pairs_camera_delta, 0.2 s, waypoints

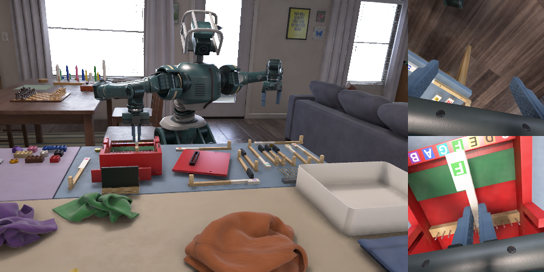R -293 12 1347, -4 95 31, 98 -3 21, 10. L 375 -186 1742, -4 96 29, 80 -15 59, 110. Base. Camera 507, 4 -95 -30

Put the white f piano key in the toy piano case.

R: position x=-1 y=+11 z=+1 rotation rx=-0.5 ry=+0.4 rz=+0.3 grip=-10 | L: position x=+0 y=+0 z=+0 | base forward=+0 left=+0 turn_left=+0.0
